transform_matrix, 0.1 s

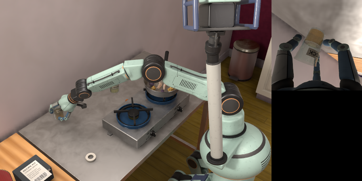R 661 463 46, 60 28 -75, -43 90 -1, 60, tips 0 -56 153, 25 15 148, -25 14 148. Base. Camera -436 1124 1137, 51 -60 -62, -77 -64 -1
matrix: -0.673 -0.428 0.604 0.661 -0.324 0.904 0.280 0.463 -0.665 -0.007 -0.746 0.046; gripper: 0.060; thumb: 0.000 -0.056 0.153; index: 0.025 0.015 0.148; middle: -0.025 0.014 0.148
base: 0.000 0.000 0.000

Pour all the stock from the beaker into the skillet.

matrix: -0.672 -0.428 0.604 0.661 -0.324 0.904 0.280 0.463 -0.666 -0.007 -0.746 0.047; gripper: 0.036; thumb: 0.000 -0.045 0.152; index: 0.018 0.010 0.147; middle: -0.019 0.010 0.147
